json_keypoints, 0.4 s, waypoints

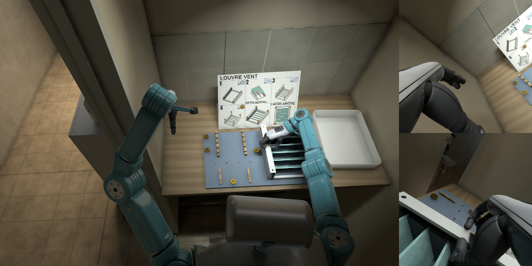R 602 -207 85, -22 29 -93, 6 96 28, 10, tips 18 29 107, 19 64 108, 6 45 63. L 515 208 522, 0 0 -100, -100 0 0, 96, tips 15 12 123, 21 -106 124, 4 -106 125. Base. Camera -49 157 1216, 57 -4 -82, -12 -99 -4
{"right": {"points": [628.0, -242.3, 196.2, 600.5, -222.0, 80.2, 602.5, -192.9, 88.8], "thumb": [18.0, 29.0, 106.6], "index": [18.8, 64.0, 107.7], "middle": [6.4, 44.8, 63.0]}, "left": {"points": [515.2, 207.8, 641.6, 457.2, 207.8, 521.6, 573.2, 207.7, 521.7], "thumb": [15.2, 12.0, 123.1], "index": [21.2, -105.6, 124.2], "middle": [4.1, -106.2, 125.3]}, "base": [0.0, 0.0, 0.000]}

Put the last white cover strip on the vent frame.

{"right": {"points": [628.2, -241.7, 190.9, 601.0, -216.7, 76.2, 602.2, -197.6, 81.9], "thumb": [18.1, 37.4, 103.0], "index": [20.4, 52.5, 100.6], "middle": [6.4, 44.8, 63.1]}, "left": {"points": [515.1, 207.4, 641.7, 457.1, 207.4, 521.7, 573.1, 207.3, 521.7]}, "base": [-0.1, 0.2, 0.000]}
